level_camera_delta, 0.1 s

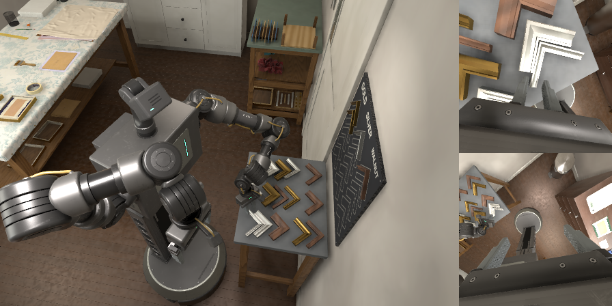R -98 722 292, 0 100 0, -49 0 -87, 110. L 87 1294 667, 16 97 -20, -79 0 -62, 28. Base. Camera 2198, -1 79 62, 100 1 0

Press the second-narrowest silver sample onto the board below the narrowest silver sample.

R500500499 L500501499500500500500 B500500500
